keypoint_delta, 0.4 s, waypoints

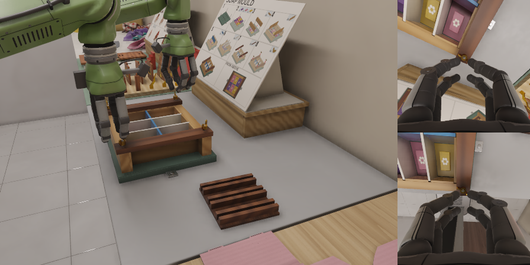R -183 289 575, 0 100 0, 45 0 -89, 13, tips 18 -14 147, 18 14 147, -18 14 146, -18 -14 146. L -59 287 874, 0 100 0, -73 0 68, 13, tips 18 14 147, 18 -14 147, -18 -14 147, -18 14 147. Base. Camera 407, 0 45 89, 100 1 0

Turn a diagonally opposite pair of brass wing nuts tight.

R503509496495499490505499509t500500500m500500500r500499500 L495509504499501489502501510t500499499i500500500m500500500r500500500 B500500500
